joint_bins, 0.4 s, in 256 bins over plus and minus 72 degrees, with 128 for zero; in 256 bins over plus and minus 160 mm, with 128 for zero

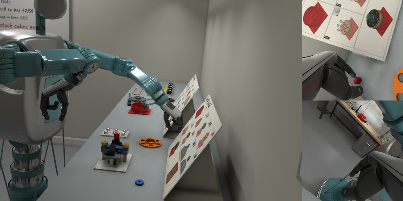R joints 111 68 -98 131 129 -105 -113, 260 -290 213, 1 0 -100, -100 2 -1, 19, tips 15 23 124, 16 71 126, 6 43 74. L joints 85 19 -93 72 43 -59 38, 658 115 73, 12 30 -95, -92 39 0, 15, tips 15 -26 124, 16 -68 125, 6 -43 74. Torso joints 284. Base. Camera 669 -1210 533, -9 97 -24, 99 11 7

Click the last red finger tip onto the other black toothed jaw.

128 132 129 131 128 126 128 51 128 128 128 128 128 128 128 128 128 128 128 128 128 128 127 129 39 128 128 128 128 128 128 128 128 128 128 128 128 128
